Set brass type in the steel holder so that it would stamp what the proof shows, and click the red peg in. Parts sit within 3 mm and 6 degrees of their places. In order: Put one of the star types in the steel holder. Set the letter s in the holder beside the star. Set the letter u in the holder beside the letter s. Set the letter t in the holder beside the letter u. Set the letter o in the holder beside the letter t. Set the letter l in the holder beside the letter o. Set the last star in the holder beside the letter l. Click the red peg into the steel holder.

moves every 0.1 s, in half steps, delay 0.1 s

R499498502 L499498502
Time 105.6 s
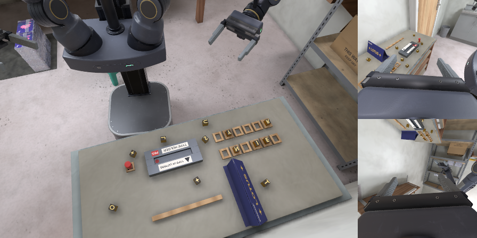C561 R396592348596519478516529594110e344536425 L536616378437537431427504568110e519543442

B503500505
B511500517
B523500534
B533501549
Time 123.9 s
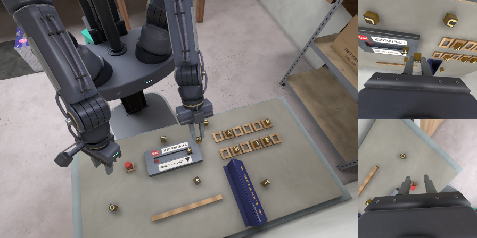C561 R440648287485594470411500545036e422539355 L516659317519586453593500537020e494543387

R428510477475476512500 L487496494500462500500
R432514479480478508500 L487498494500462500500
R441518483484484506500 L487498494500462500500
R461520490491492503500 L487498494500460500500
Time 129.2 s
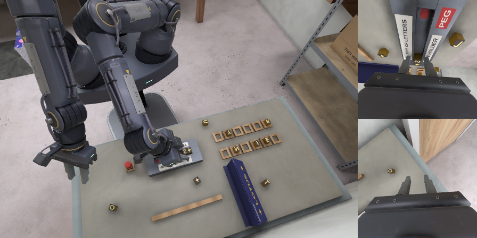C561 R422654281485586451404500528036e427541357 L503669308549586515470500595036e448580362

L502472504
L503452507499498502500
L507454517496486509500
L513468526493476517500
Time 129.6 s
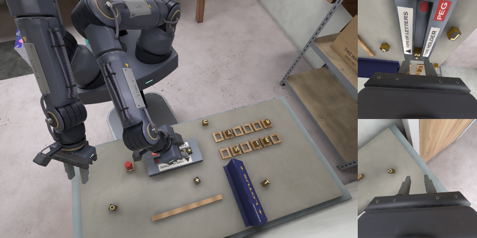C561 R422654281485586451404500528036e427541357 L504663309548587515469500595036e448576364

L517480529491470520500
L517488529491468520500
L517492529489468519500
L515494527487470518500
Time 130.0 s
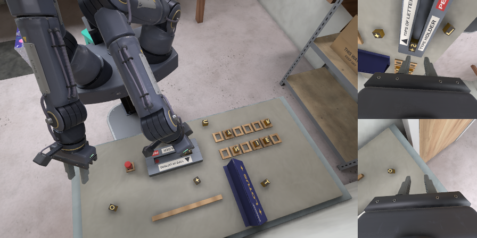C561 R422654281485586451404500528036e427541357 L507659315531593518449500586036e456568365

L515494527487470518500
L517496529485470519500
L515496527484470516500
L515496527484470516500
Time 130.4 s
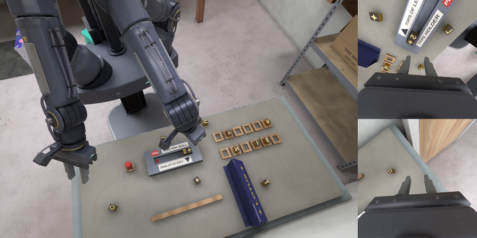C561 R422654281485586451404500528036e427541357 L510658320514598513431501572036e464561368

L515496527483470515500
L515498527484470513500
L515498527482470512500
L515498527480470511500
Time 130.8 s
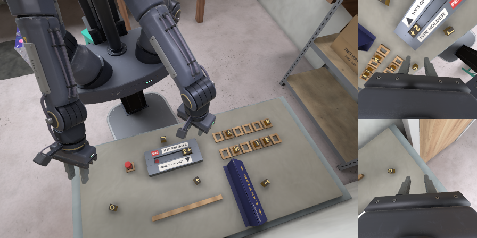C561 R422654281485586451404500528036e427541357 L514658326502600503416500555036e470554373

L516498530480470511500
L514500529480470511500
L515500527479470510500
L515500527478470507500e527476531
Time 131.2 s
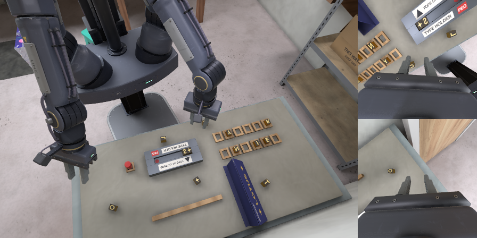C561 R422654281485586451404500528036e427541357 L517658331495599487406500535036e478548379

L515500527478470504500e528476534
L515500527478470504500
L515500527479470502500
L515502527479470502500
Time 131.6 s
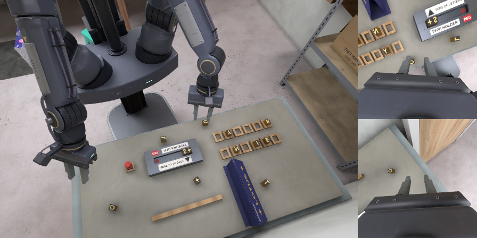C561 R422654281485586451404500528036e427541357 L520658337496595470401500513036e485542387

L513504526477470501500
L513506524477470501500
L511504520483478500500
L506506519491486499500e561502538
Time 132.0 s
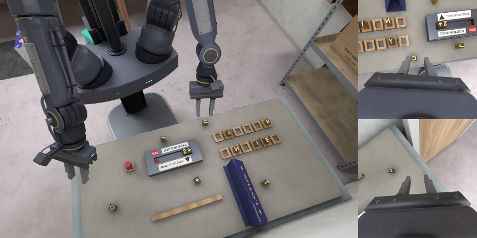C561 R422654281485586451404500528036e427541357 L523660342504589455400499491036e500538398

L500508517496490499500e504502498
L502508511494492498500
L505510503492494497500
L506514502
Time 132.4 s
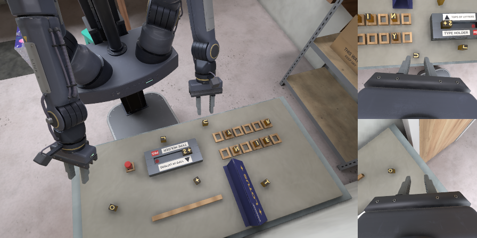C561 R422654281485586451404500528036e427541357 L524661345508587452401500484036e504538400

L503510502498498499500
L501504503
hold
hold
